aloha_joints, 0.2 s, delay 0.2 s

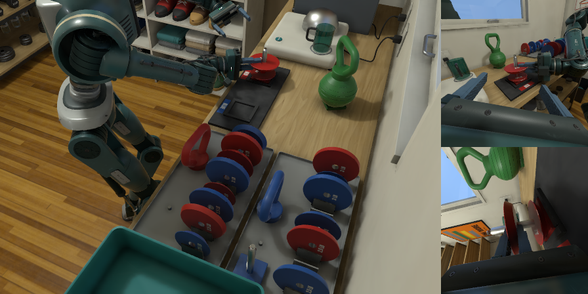R joints 64 -4 -113 71 -20 -85 27, 576 70 923, 100 0 -4, -4 -1 -100, 14. L joints 43 58 -59 70 -15 62 -127, 534 269 973, 34 -94 -9, -89 -29 -35, 110. Torso joints 438. Base. Camera 214 -1071 1712, 13 68 -72, 98 -19 0
[0.747, 1.015, -1.022, 1.219, -0.268, 1.081, -2.225, 1.00, 1.126, -0.064, -1.978, 1.242, -0.345, -1.476, 0.463, 0.13, 0.438, 0.000, 0.000, 0.000]

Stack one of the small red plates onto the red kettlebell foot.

[0.746, 1.019, -1.021, 1.226, -0.266, 1.078, -2.224, 1.00, 1.110, -0.075, -1.994, 1.210, -0.356, -1.474, 0.485, 0.00, 0.437, 0.000, 0.000, 0.000]
